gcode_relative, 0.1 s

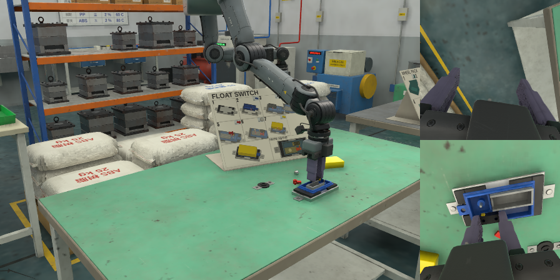R 274 -655 45, -1 1 -100, -85 -53 1, 29. L 437 255 147, 5 0 -100, 0 -100 0, 94. Base. Camera -194 -1749 522, 11 95 -29, 99 -12 -1

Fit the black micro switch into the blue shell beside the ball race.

T1 G91 G1 X0.1 Y-0.4 Z0.1 A0.0 B0.0 C0.0 S43.8
